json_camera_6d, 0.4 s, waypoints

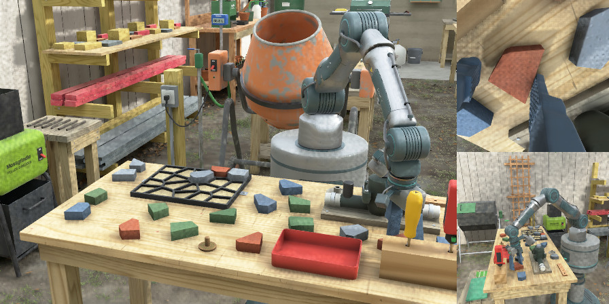R 402 198 1243, 5 87 49, -38 -44 82, 67. Base. Camera 625, -1 -95 -33
{"arm": {"position": [0.402, 0.198, 1.243], "rotation": [-0.923, 0.223, -0.313, -0.382, -0.435, 0.815], "gripper": 0.067}, "base": [0.000, 0.000, 0.000]}

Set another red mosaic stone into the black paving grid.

{"arm": {"position": [0.402, 0.199, 1.243], "rotation": [-0.923, 0.223, -0.313, -0.381, -0.435, 0.815], "gripper": 0.046}, "base": [0.000, 0.000, 0.000]}
